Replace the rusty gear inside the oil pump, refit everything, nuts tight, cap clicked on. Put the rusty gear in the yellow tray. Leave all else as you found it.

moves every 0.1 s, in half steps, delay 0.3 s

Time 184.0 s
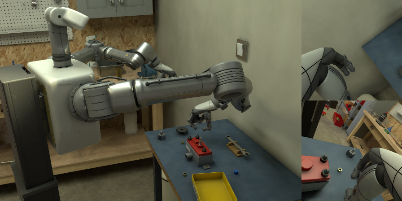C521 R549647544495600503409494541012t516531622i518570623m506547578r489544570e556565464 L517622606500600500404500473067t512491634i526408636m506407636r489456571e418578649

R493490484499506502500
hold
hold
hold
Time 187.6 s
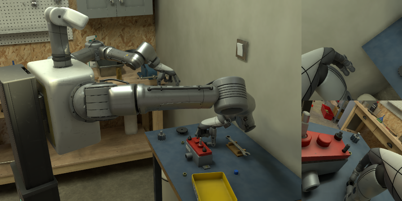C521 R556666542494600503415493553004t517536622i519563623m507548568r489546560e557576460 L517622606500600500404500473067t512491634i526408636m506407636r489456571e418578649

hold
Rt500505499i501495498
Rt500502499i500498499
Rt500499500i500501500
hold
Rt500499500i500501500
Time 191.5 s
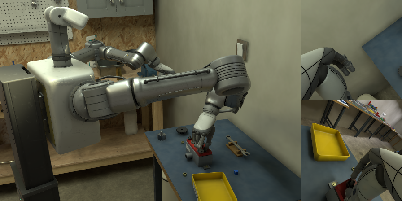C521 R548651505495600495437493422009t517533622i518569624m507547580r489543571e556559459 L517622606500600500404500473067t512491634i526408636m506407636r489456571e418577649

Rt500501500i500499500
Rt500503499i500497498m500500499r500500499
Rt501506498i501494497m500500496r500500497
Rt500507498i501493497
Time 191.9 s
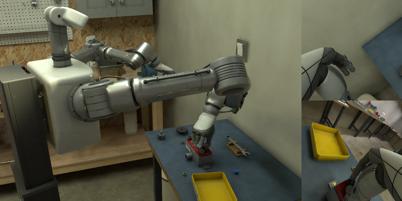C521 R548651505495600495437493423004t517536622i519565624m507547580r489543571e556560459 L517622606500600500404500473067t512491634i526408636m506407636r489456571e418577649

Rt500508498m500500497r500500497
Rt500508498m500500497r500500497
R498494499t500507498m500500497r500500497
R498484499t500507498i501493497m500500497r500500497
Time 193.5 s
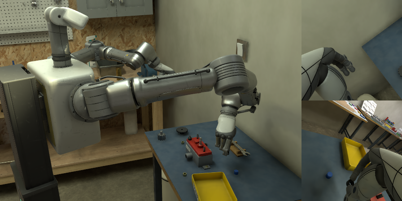C521 R570656499496600494458493409003t517537622i519564623m507548568r489546560e556562461 L517622606500600500404500473067t512491634i526408636m506407636r489456571e418578649

R497522500
hold
hold
hold
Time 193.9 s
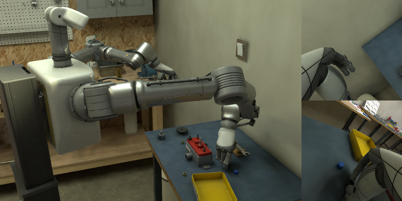C521 R570666499496600493459492409003t517537622i519564623m507548568r489546560e557568463 L517622606500600500404500473067t512491634i526408636m506407636r489456571e418577649

Rt500505499i501495498
Rt500502499i500498499
Rt500499500i500501500
hold
Rt500499500i500501500
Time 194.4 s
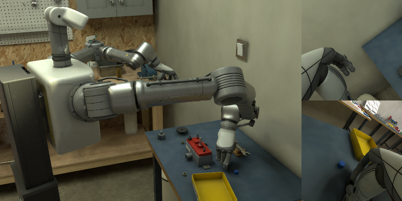C521 R570666499497600494459493409003t518537622i519564623m507548568r489546560e557569463 L517622606500600500404500473067t512491634i526408636m506407636r489456571e418578649

R498498499t500499500i500501500
R498488499t499496500i499503500
R498470499t499495500i499504500
R498442499t500497500m500499502r500499502
R496416499m500499506r500499506
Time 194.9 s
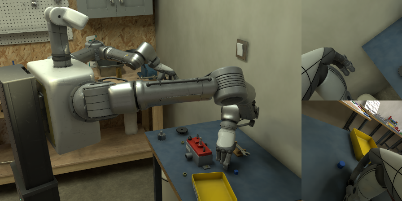C521 R570666499497600494459493409006t517535622i518567623m507548568r489546560e557569463 L517622606500600500404500473067t512491634i526408636m506407636r489456571e418578649

R492400504t500500501m500499509r500499507e491440489
R484396513m500499508r500499506
R462412533m499500506r500499505
R438436552499502502500t500499500r500499504
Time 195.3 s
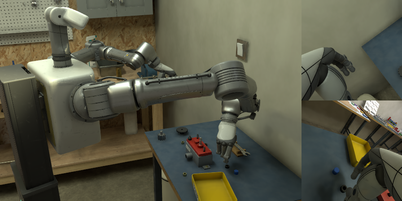C521 R570656499497600494459493409011t517532621i518570623m507547570r489545562e556562460 L517622606500600500404500473067t512491634i526408636m506407636r489456571e418577649

R423466566
R417488574500504500500
R413498575
R414500574e492506574
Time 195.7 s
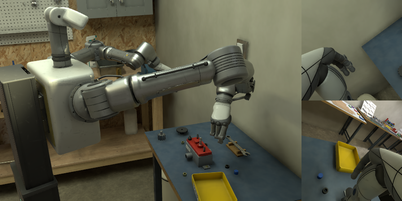C521 R563638505497600494459493409011t517532622i518571624m507547579r489544570e554552461 L517621606500600500404500473067t512491634i526408636m506407636r489456571e418578649

R419504568500502503500e490508573
R430508558
R453518536502502501500
R479526516
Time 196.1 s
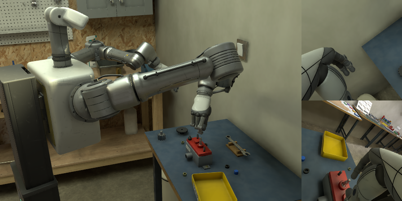C521 R546637520497600494457493410012t516531622i518571624m506547579r489544571e553552473 L517622606500600500404500473067t512491634i526408636m506407636r489456571e419578649

R494520500
hold
hold
hold
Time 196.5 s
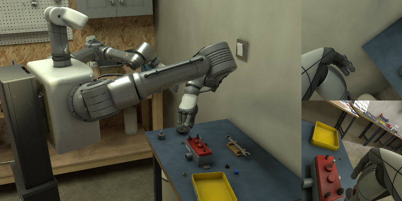C521 R536641529497600494456493410012t516531622i518571624m506547579r489544571e552555483 L517622606500600500404500473067t512491634i526408636m506407636r489456571e419578649

R498510499
R500524500
R501536498
R500540497
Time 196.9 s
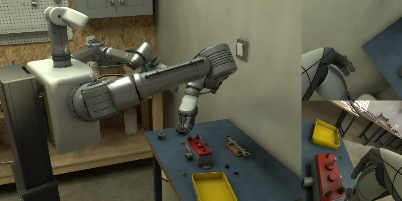C521 R536641529497600494456493410012t516531622i518571624m506547579r489544571e552556483 L517622606500600500404500473067t512491634i526408636m506407636r489456571e418577649

R498534499
R498524499t500502500i500498500
Rt501505500i501495500
hold
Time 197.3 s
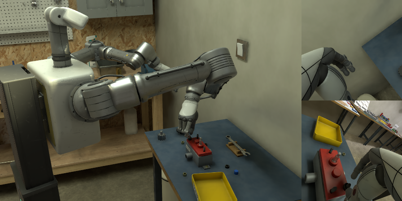C521 R537649529496600494456493410012t516531622i518571624m506547579r489544571e553561484 L517622606500600500404500473067t512491634i526408636m506407636r489456571e418578649

Rt501504500i501495500
Rt500499500i500495500
Ri500495500
Rt500502500i500498499
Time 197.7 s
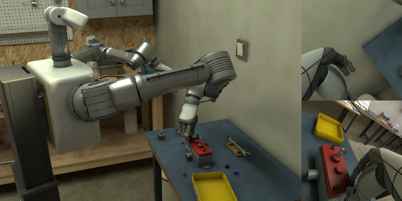C521 R537651529497600494456493410006t517534622i519567624m506547579r489544571e553561485 L517622606500600500404500473067t512491634i526408636m506407636r489456571e418577649

Rt501506499i501497498m500500498r500500498
Rt501508498i501495497m500500496r500500497
Rt501509498i501494497r500500497
R498490496t500506499i500495498m500500497r500500497
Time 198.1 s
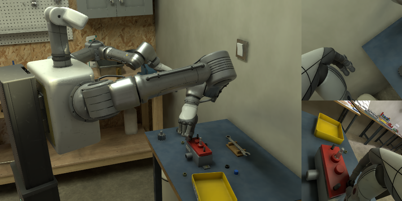C521 R537651529497600494456493410005t517534622i519564624m506547579r489544571e553561485 L517622606500600500404500473067t512491634i526408636m506407636r489456571e418578649

R498480496t500503499i500498499m500500497r500500497
R498468499t500502499m500500497r500500497
R493464499t500502499m500501497r500501497
R472468502
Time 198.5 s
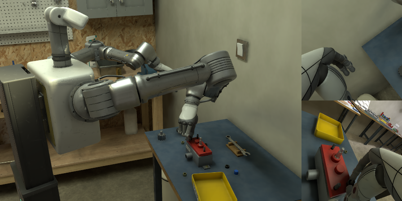C521 R537650529497600494456493410003t517536622i519564623m506547575r489544567e553561484 L517622606500600500404500473067t512491634i526408636m506407636r489456571e418578649

R448480509t500503499m500501500
R433508514
R432536513e492524540
R455568507t500503499r500500501e495540537
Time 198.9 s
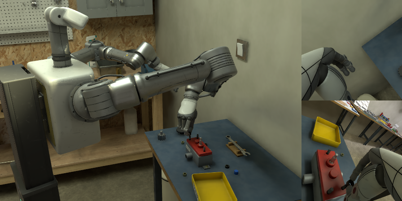C521 R534644529497600494456493410004t517536622i519565623m507548571r489545564e552557483 L517622606500600500404500473067t512491634i526408636m506407636r489456571e418577649

R483584501500500500500t500504499i501496499e498558530
R497582497t500505499i501495498m500500499r500501499e499558523
R500564497t500505499m500500498e500546513
R500542497t500506498i501494497m500500497r500501498
